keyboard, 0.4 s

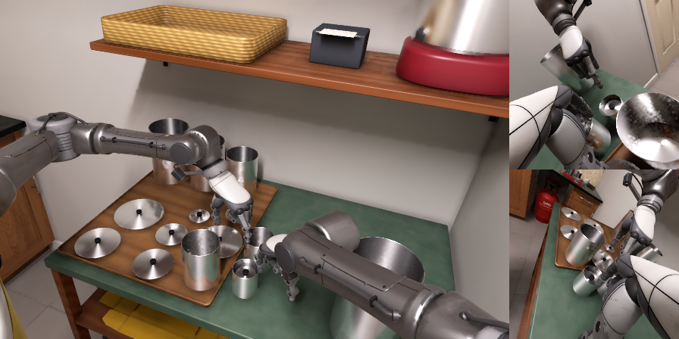R 73 621 543, 0 100 0, -60 0 80, 56, tips 11 2 134, 16 101 135, 7 47 80, -11 43 71. L -28 610 695, 0 100 0, -82 0 57, 56, tips 11 -1 134, 16 -101 136, 7 -47 80, -11 -44 71. Base. Camera 733, 3 52 85, 100 -5 0

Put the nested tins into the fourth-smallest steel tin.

R> a13 f15 w11 x1 L> a9 f17 s6 e14
